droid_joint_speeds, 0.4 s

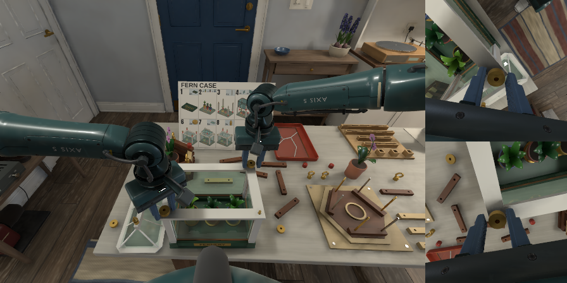R joints 101 24 -119 86 -76 67 57, 501 -115 206, -1 0 -100, 0 100 0, 31. L joints 90 37 -103 121 -96 80 -58, 352 116 206, -2 2 -100, -62 79 3, 30. Torso joints 505. Base. Head 0 42. Camera 113 0 640, 74 0 -67, 0 -100 0

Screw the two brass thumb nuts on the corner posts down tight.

[-0.09, 0.04, 0.14, 0.01, -0.11, 0.09, -2.06, 0.72, -0.08, 0.02, 0.09, 0.00, -0.03, 0.07, 2.08, 0.73, 0.000, 0.000, 0.000, 0.000, 0.00, 0.00]
